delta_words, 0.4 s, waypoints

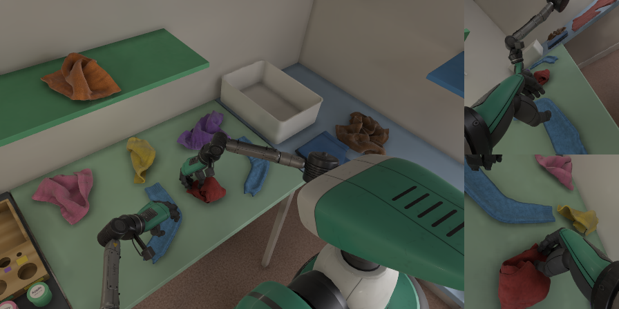R -46 994 779, 16 99 -2, -98 17 8, 19, tips 15 31 125, 21 65 125, 4 65 125, -13 64 122, -28 66 109. L -112 936 573, 23 94 27, -60 35 -72, 40, tips 15 -20 124, 21 -75 125, 4 -74 125, -13 -75 122, -28 -77 109. Base. Camera 1015, 6 72 69, 100 -9 0

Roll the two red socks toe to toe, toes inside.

R right 5 down 1 near 1 tipright 2 open 21t500492500i500513499m500513500r500508500l501507500 L away 1 tipaway 0 open 1t500500500i500500500m500500500r500500500l500500500 B500500500
